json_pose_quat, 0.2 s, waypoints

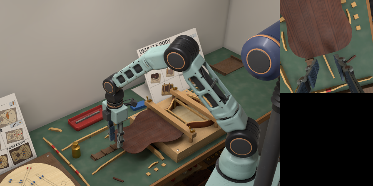R 535 1 75, -1 0 -100, -92 39 1, 44. Base. Camera -154 1111 1216, 38 -73 -57, -88 -47 1
{"arm": {"position": [0.535, 0.001, 0.075], "rotation": [0.003, 0.550, -0.835, -0.001], "gripper": 0.044}, "base": [0.000, 0.000, 0.000]}

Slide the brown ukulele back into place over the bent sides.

{"arm": {"position": [0.541, 0.011, 0.058], "rotation": [0.000, 0.551, -0.835, -0.002]}}
